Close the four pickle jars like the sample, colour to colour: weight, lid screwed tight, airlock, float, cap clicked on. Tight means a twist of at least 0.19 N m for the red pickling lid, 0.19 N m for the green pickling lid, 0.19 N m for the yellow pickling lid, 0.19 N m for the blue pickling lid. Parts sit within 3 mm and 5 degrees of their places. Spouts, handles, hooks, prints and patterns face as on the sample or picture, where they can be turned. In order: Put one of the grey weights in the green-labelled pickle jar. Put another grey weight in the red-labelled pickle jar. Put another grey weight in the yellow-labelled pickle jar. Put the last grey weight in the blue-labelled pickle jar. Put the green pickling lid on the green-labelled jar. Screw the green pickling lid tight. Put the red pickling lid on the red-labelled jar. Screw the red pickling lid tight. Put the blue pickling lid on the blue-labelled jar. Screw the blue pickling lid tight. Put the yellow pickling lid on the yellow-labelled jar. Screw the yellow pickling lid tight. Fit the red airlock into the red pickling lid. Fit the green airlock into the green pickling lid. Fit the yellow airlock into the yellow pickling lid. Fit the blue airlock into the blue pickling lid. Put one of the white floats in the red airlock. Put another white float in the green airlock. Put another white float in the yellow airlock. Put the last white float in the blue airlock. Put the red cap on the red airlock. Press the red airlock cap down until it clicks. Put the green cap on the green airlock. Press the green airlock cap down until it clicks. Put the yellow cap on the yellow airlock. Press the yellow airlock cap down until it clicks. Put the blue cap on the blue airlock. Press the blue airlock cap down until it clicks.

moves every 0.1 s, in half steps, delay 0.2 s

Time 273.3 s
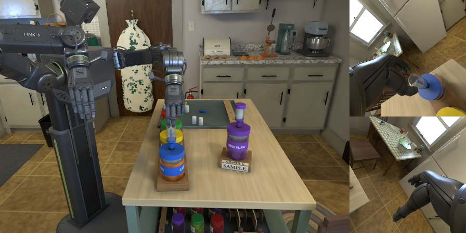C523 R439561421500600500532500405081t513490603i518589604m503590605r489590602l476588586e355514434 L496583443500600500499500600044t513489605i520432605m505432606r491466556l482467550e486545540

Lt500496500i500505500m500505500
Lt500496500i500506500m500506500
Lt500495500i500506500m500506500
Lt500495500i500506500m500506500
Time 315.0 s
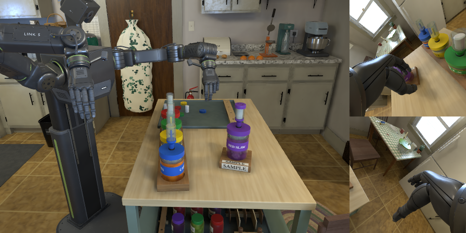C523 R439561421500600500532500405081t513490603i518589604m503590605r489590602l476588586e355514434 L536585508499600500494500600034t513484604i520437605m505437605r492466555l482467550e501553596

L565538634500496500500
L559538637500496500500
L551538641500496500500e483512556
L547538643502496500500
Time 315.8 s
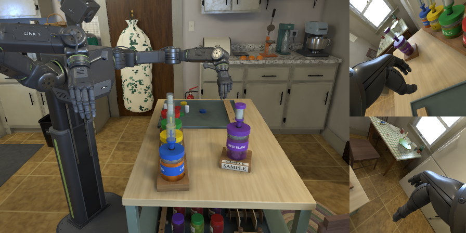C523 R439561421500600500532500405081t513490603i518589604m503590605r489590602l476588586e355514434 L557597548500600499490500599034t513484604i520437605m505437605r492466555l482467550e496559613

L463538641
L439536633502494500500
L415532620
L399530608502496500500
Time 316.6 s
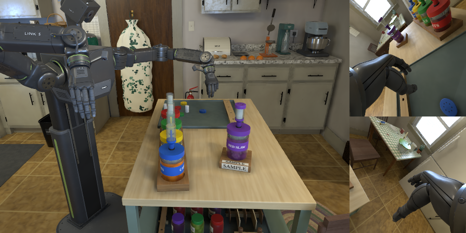C523 R439561421500600500532500405081t513490603i518589604m503590605r489590602l476588586e355514434 L545609587501600500485500599034t513484604i520437605m505437605r492466555l482467550e477558642

L380552571500496502500e401468552
L395564561498496502500
L425566542
L457560523
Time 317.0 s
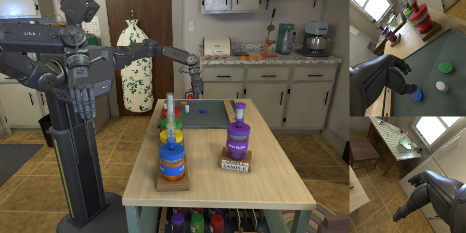C523 R439561421500600500532500405081t513490603i518589604m503590605r489590602l476588586e355514434 L527615600501600500482500598034t513484604i520437605m505437605r492466555l482467550e460552654

L480542510
L492524504
hold
hold
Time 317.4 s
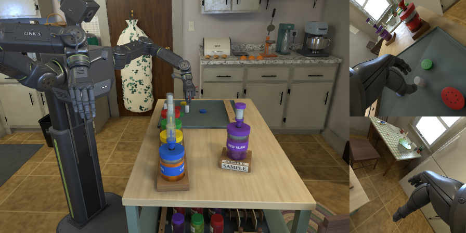C523 R439561421500600500532500405081t513490603i518589604m503590605r489590602l476588586e355513434 L518624606500600500481501598034t513484604i520437605m505437605r492466555l482467550e454550656

hold
hold
hold
hold
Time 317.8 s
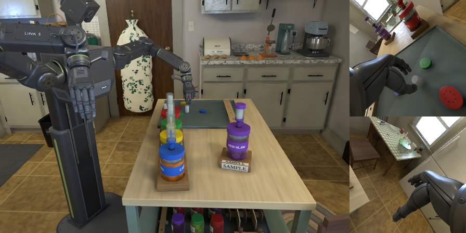C523 R439561421500600500532500405081t513490603i518589604m503590605r489590602l476588586e355513434 L517626606500600500481501598034t513484604i520437605m505437605r492466555l482467550e454551656

L498498498
L498496498
hold
hold
L498498498
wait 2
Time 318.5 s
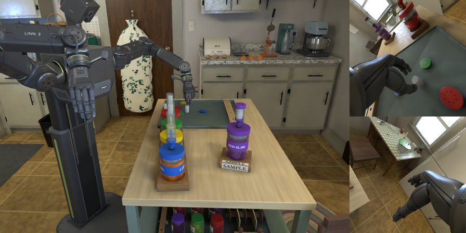C523 R439561421500600500532500405081t513490603i518589604m503590605r489590602l476588586e355513434 L518625606500600500481500598034t513484604i520437605m505437605r492466555l482467550e454551656

hold
L496506500
L496514500
L496522500
L496528500t500497500i500503500m500502500
L498530500t500495500i500505500m500505500
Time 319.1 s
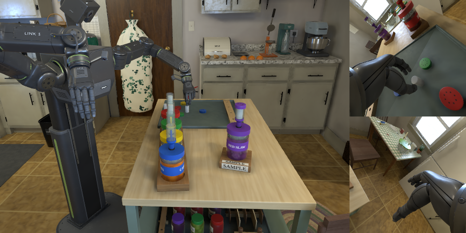C523 R439561421500600500532500405081t513490603i518589604m503590605r489590602l476588586e355513434 L517627605500600500481500598034t513484604i520437605m505437605r492466555l482467550e455551656

L498528500i500505500
L498520500t500496500i500505500m500505500
Lt500496500i500505500m500505500
Lt500496500i500505500m500505500
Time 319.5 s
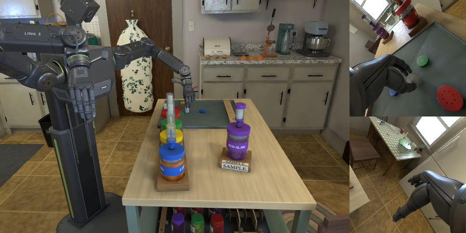C523 R439561421500600500532500405081t513490603i518589604m503590605r489590602l476588586e355513434 L517631605500600500481500598025t513480604i520443605m505442605r492466555l482467550e456552655

Lt500496500i500505500m500505500
Lt500498500i500502500m500505500
Lt500499500m500501500
Lt500494498i499503499m500501499l500500499
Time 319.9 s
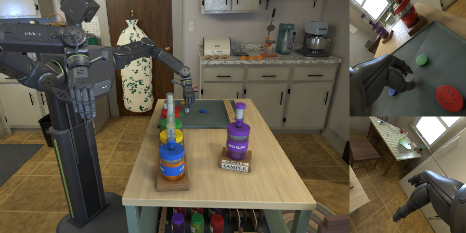C523 R439561421500600500532500405081t513490603i518589604m503590605r489590602l476588586e355513434 L517632605500600500481500598018t513478605i520447606m505447605r492466555l482467550e457552655

Lt501489497i499505498m500503498r500500498l500500498
L498496500t501490497l501500498
L500480496t501491498r500500498l501500498
L502460486i499506499r500500498l501500498
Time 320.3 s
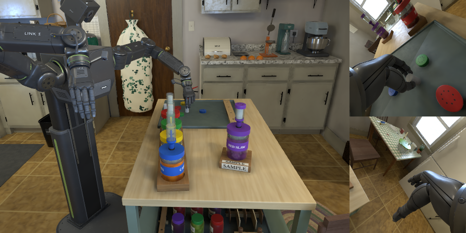C523 R439561421500600500532500405081t513490603i518589604m503590605r489590602l476588586e355513434 L517632605500600500481500598017t513476604i520447605m505447605r492466554l482467549e457552655

L509440456m500504499r500500498
L516428424r500500498l500500498
L523424393
L529428373r500500498l500500498
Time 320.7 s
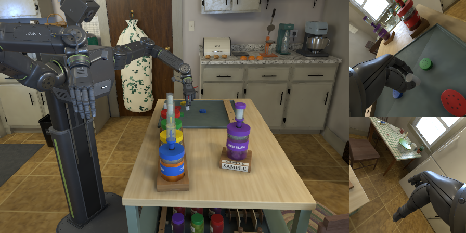C523 R439561421500600500532500405081t513490603i518589604m503590605r489590602l476588586e355513434 L518626602500600500481500598016t513476604i520447606m506447605r492466552l483467547e456551655

L531434363t501490497r500500498
L531440357m499504498r500500498l500499498
L531444353r500499498
L531446353t501490498i499506498
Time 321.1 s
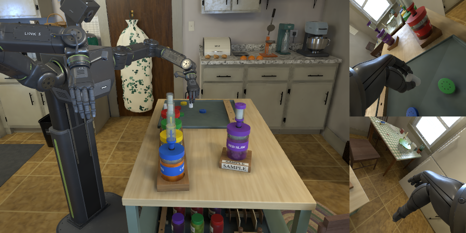C523 R439561421500600500532500405081t513490603i518589604m503590605r489590602l476588586e355513434 L523616584500600500481500598016t513476604i520447606m506448605r492466549l482467545e463553652

L528444351t501489497m500504498l500499499
L524444351t501488497i499507497r499499499
L518442352i499507498
L510442352e582510400
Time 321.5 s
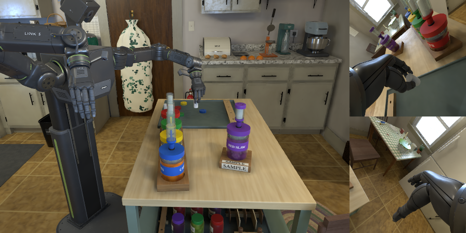C523 R439561421500600500532500405081t513490603i518589604m503590605r489590602l476588586e355513434 L527608561500600500481500598016t513476604i520448606m505448605r492465548l482465543e476558643

L502438352t502488497m500505499r500499499
L494438352
L485436354
L477434357
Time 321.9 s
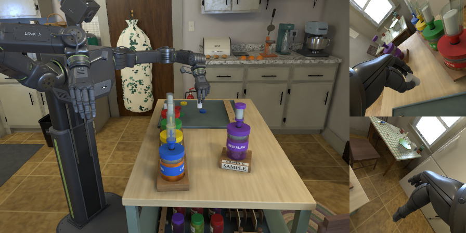C523 R439561421500600500532500405081t513490603i518589604m503590605r489590602l476588586e355514434 L529599539500600500481500598016t512476604i520447606m505448605r491464547l482465543e489561628

L465432359
L455432363
L443432365
L433432372e521462387
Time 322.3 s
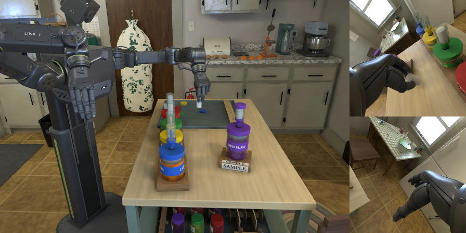C523 R439561421500600500532500405081t513490603i518589604m503590605r489590602l476588586e355514434 L526590516500600500481500598016t513476604i520447606m505448605r491464547l482465543e497559611

L423432378
L415432382
L409434384
L405442386e493450388
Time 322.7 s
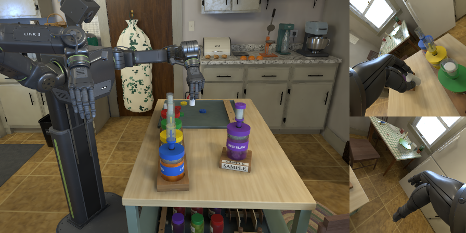C523 R439561421500600500532500405081t513490603i518589604m503590605r489590602l476588586e355514434 L514578495500600500481500598016t513476604i520447606m505448605r491464547l482465543e502553589

L405458390e485444394
L412480398e482452402
L434508426e486480428
L461528457
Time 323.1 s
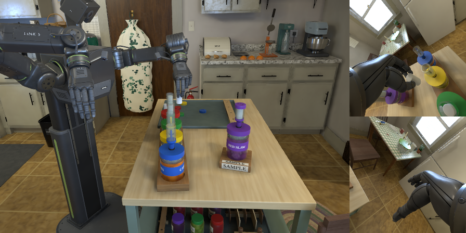C523 R439561421500600500532500405081t513490603i518589604m503590605r489590602l476588586e355514434 L502571479500600501481499598016t513476604i520447606m505448605r491464547l482465543e501547577

L482528482
L494520498
hold
hold
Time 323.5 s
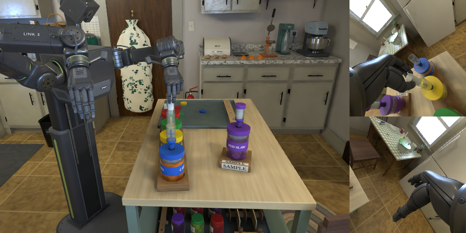C523 R439561421500600500532500405081t513490603i518589604m503590605r489590602l476588586e355513434 L495574471500600500481500598016t513476604i520447606m505448605r491464547l482465543e499545568

hold
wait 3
L500498506
hold
L500498506
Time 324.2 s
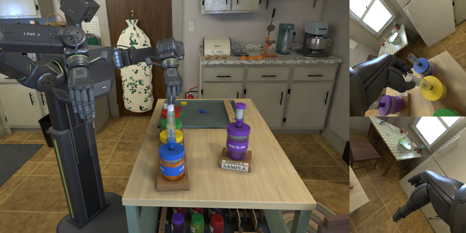C523 R439561421500600500532500405081t513490603i518589604m503590605r489590602l476588586e355513434 L495575471500600500481500598016t513476604i520447606m505448605r491464547l482465543e499546568

hold
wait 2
L498502502498498500500
L496506502496498498500
L496508502494500498500
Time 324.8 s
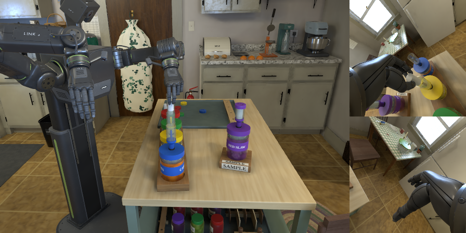C523 R439561421500600500532500405081t513490603i518589604m503590605r489590602l476588586e355513434 L496575472500600500481500598016t513476604i520447606m505448605r491464547l482465543e499546569

L496510502494500498500
L498514504
L498520504
L498528504498500500500
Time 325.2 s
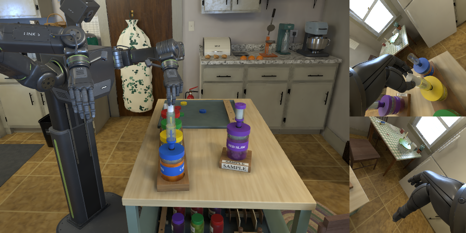C523 R439561421500600500532500405081t513490603i518589604m503590605r489590602l476588586e355513434 L495576472501600498481502598016t513476604i520447606m505448605r491464547l482465543e500547569

L498532502
L498532502
L500528502
L500520502
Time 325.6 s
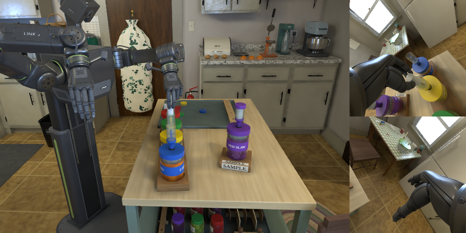C523 R439561421500600500532500405081t513490603i518589604m503590605r489590602l476588586e355513434 L495580472501600497480503598016t513476604i520447606m505448605r491464547l482465543e500549570

hold
L498504504
hold
hold
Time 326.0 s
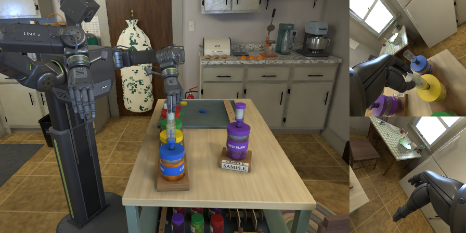C523 R439561421500600500532500405081t513490603i518589604m503590605r489590602l476588586e355513434 L495584472501600496480504598016t513476604i520447606m505448605r491464547l482465543e500551570

hold
L500498502500502500500t501492498i499506498m500504498
L500498502500504500500t500497499i500502499m500501499
Lt500501500i500499500m500499500
Lt500501500i500498500m500498500
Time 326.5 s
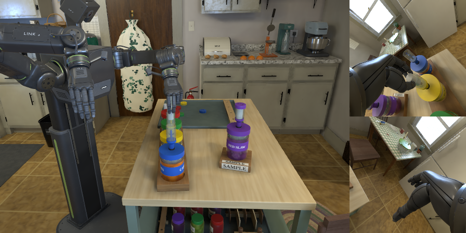C523 R439561421500600500532500405081t513490603i518589604m503590605r489590602l476588586e355513434 L495584472501600496481504598016t513476604i520448606m505448605r491464547l482465543e500551571

Lt500501500i500498500m500498500
Lt500502500i500497500m500498500
Lt500505500i500493500m500493500r500501501l500500501
Lt500506500i500492500m500492500l500501503
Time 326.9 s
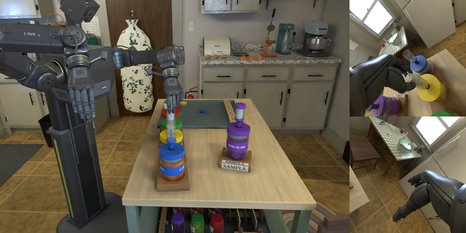C523 R439561421500600500532500405081t513490603i518589604m503590605r489590602l476588586e355513434 L495584472501600497482504598020t512478604i520445606m505446605r491464547l482465543e500551570

Lr500502505
Lt500502500r500501504l501502504
L498496502l500500503
L498482504r500500502
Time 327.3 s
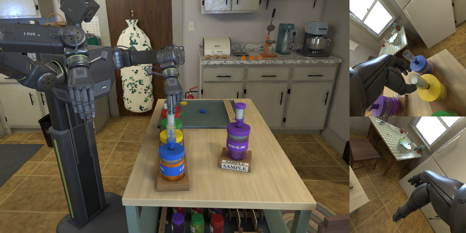C523 R439561421500600500532500405081t513490603i518589604m503590605r489590602l476588586e355513434 L495584472501600497482504598033t512484604i520437606m505438605r492466550l482466546e500551570

L498462510500502498500l500500501
L497440534500504498500r500500502l500500501
L494428564500506498500e503464550
L490436600500508500500r500500502l501500501
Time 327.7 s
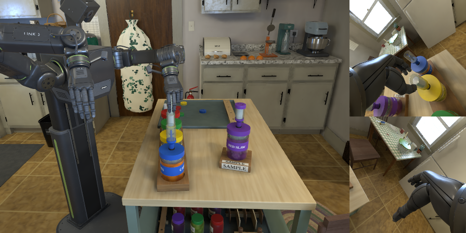C523 R439561421500600500532500405081t513490603i518589604m503590605r489590602l476588586e355513434 L495581472501600497483504598034t512484604i520437606m505438605r492466552l481466548e500550570

L489454628500508500500r500500502
L487476646502510502500i500501500
L488494652502510502500l500501501
L486508654502510502500
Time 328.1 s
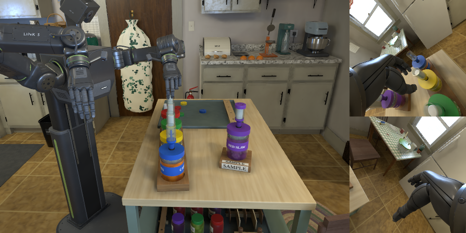C523 R439561421500600500532500405081t513490603i518589604m503590605r489590602l476588586e355514434 L494572489502600496487504599034t512484604i520437606m505438605r492466555l482467549e501546586

L486514654502508500500
L484518656502508500500e456520651
L484520656502508500500e442518651
L484520656504508502500e428514652
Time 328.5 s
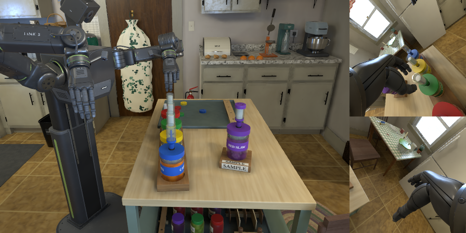C523 R439561421500600500532500405081t513490603i518589604m503590605r489590602l476588586e355514434 L493573509502600496491504599033t512484604i520438606m505438605r492466555l482467550e499549603

L484520654504508502500
L484520654504508502500
L486518654502508502500
L486518654502508500500
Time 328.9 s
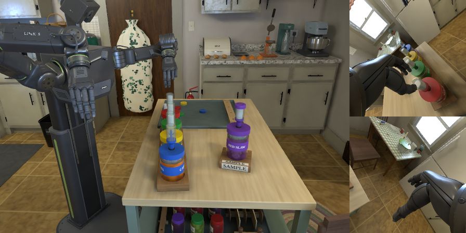C523 R439561421500600500532500405081t513490603i518589604m503590605r489590602l476588586e355514434 L491576532501600497495503600033t512484604i520438606m505438605r492466555l482468550e490551626

L484518654502508500500
L484518654502508500500
L484520652502508502500
L484520652502508502500
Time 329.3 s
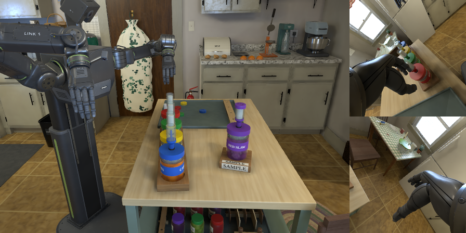C523 R439561421500600500532500405081t513490603i518589604m503590605r489590602l476588586e355514434 L490579556501600497499503600033t512484604i520438606m505438605r492466555l482468550e471553646

L484520652502508502500
L484522652502508502500e359482535
L484528652502508500500e363462523
L486540648504508500500e376438511
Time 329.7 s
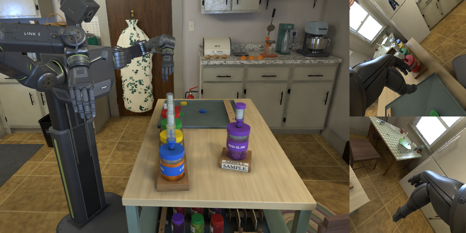C523 R439561421500600500532500405081t513490603i518589604m503590605r489590602l476588586e355514434 L488582578501600497503503600033t512484604i520438606m505438605r492466555l482468550e448554658

L485556640504510500500e394430503
L487578626504510500500e428446496
L489598610504510500500
L490620586504510500500
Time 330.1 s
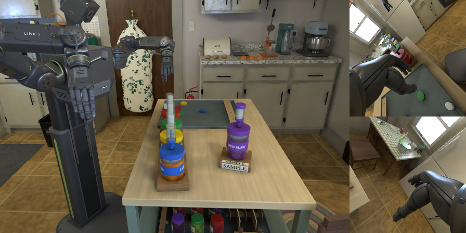C523 R439561421500600500532500405081t513490603i518589604m503590605r489590602l476588586e355514434 L486588600500600498508502600033t512484604i520438606m505438605r492466555l482468550e429548662

L492634564502510500500
L493640540502508500500
L495634522502508500500
L496612510
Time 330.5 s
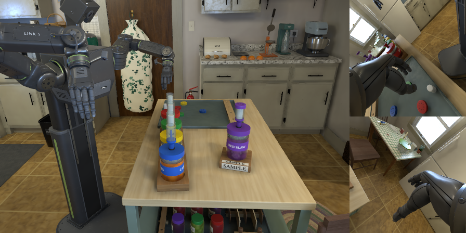C523 R439561421500600500532500405081t513490603i518589604m503590605r489590602l476588586e355514434 L485606613500600498513502599033t512484604i520438606m505438605r492466555l482468550e424545661

L496584504
L498550500
hold
L498508500
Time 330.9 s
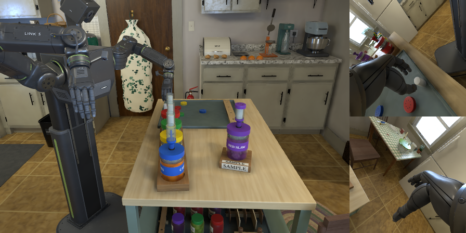C523 R439561421500600500532500405081t513490603i518589604m503590605r489590602l476588586e355514434 L485624615500600499515501599033t512484604i520438606m505438605r492466555l482468550e429549662

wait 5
L496500498
hold
hold
L498498498
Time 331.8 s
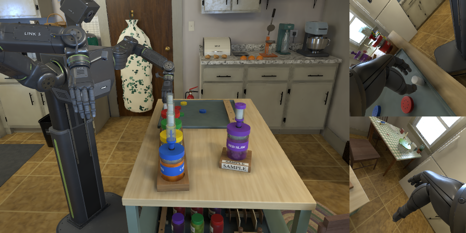C523 R439561421500600500532500405081t513490603i518589604m503590605r489590602l476588586e355514434 L485625615500600499515501599033t512484604i520438606m505438605r492466555l482468550e430549662

hold
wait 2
L498506500
L498516502
L500524502
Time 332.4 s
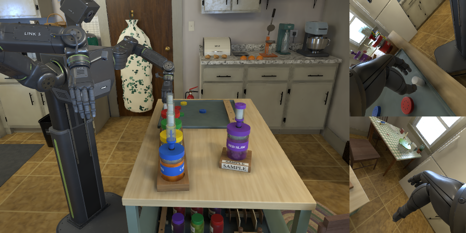C523 R439561421500600500532500405081t513490603i518589604m503590605r489590602l476588586e355514434 L485625615500600499515501599033t512484604i520438606m505438605r492466555l482468550e430549662

L500528502t500497500i500504500m500503500
L498528500t500495500i500506500m500505500
L498526500i500506500m500505500
L498518500t500496500i500506500m500505500
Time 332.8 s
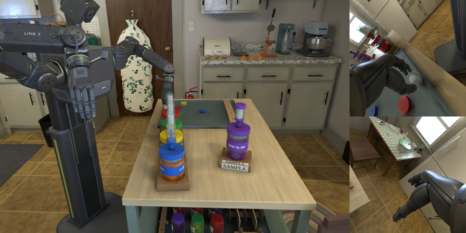C523 R439561421500600500532500405081t513490603i518589604m503590605r489590602l476588586e355514434 L485629615500600499515501599031t512483604i520440606m505439605r492466555l482468550e431550662

L498510500t500496500i500506500m500505500
Lt500496500i500506500m500505500
Lt500496500i500507500m500505500
Lt500501500i499501499m500505500
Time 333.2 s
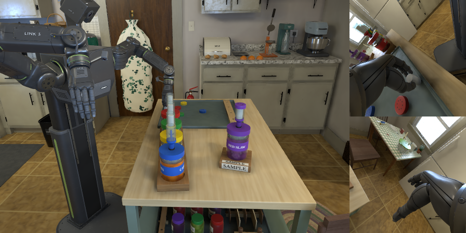C523 R439561421500600500532500405081t513490603i518589604m503590605r489590602l476588586e355514434 L485632615500600499515501599019t512478605i520447606m505445605r492466555l482468550e433551662

Li499500499m500503500
Lt501493498i499505498m500501499
Lt501487497i499507498m500502498r500500498l501499498
L498496500t501491498i500505499m500500499
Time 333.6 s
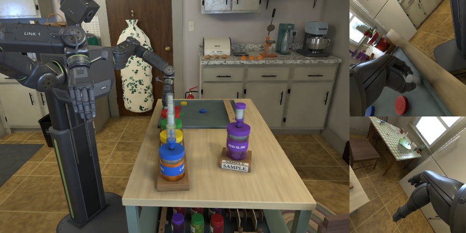C523 R439561421500600500532500405081t513490603i518589604m503590605r489590602l476588586e355514434 L485632615500600499515501599018t512479605i520448605m505449606r492466555l482468550e433551662

L498482500t501491498i499505499m500502499r500500498
L498460498500498500500t501491498i499506499m500503499r500500498l500500498
L500426492i499507498m500504498r500500498l500500498
L504396482500494500500t501490498r500500498
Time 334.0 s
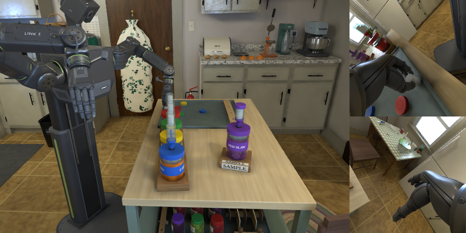C523 R439561421500600500532500405081t513490603i518589604m503590605r489590602l476588586e355514434 L485631615500600499515501599016t512477604i521449606m505448605r492466553l483467548e432551662

L509378462500494500500r500500498l500500498
L515372444500492500500t502488497i498507498m500504499r500500498
L522382417500492500500t502486497r500500498l500500498
L528396399500490500500t502486496m499505498r500500498
